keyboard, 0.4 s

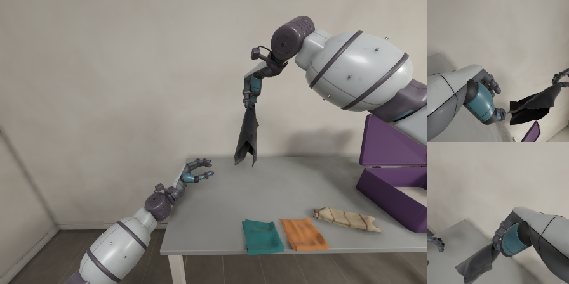R 148 113 627, -5 98 17, -24 -18 95, 0, tips 21 54 151, 30 66 154, 6 64 153. L -24 393 589, 97 -19 16, 19 15 -97, 44, tips 21 -26 153, 30 -90 155, 6 -90 155. Base. Head 0 24. Camera 1392, 0 41 91, 100 0 0

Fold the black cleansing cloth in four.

L> d39 f1 s8 i6 q11 l4 x1 B 0 0 0.1
